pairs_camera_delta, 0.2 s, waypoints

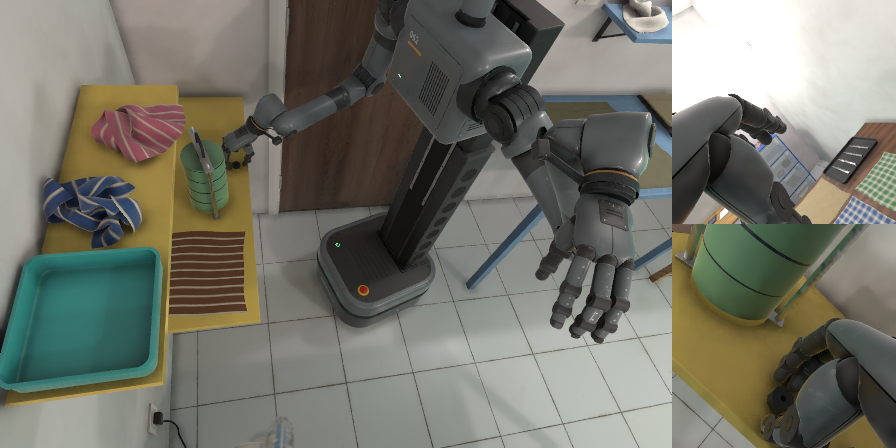R -315 -192 1308, -19 57 80, -92 18 -34, 33, tips 17 22 123, 26 72 125, 6 72 124, -13 40 67. L 284 91 531, -28 86 42, 20 -38 90, 96, tips 17 13 122, 29 -106 123, 6 -107 125, -18 -107 121. Base. Camera 1026, 14 -56 -82

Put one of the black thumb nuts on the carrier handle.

R: position x=+1 y=+1 z=+3 rotation rx=+0.0 ry=+0.1 rz=+0.0 grip=-3 thumb thumb_x=+0 thumb_y=+1 thumb_z=+0 index index_x=+0 index_y=-6 index_z=-1 middle middle_x=+0 middle_y=-3 middle_z=+0 ring ring_x=+0 ring_y=+0 ring_z=+0 | L: position x=+0 y=+0 z=+0 | base forward=+0 left=+0 turn_left=+0.0
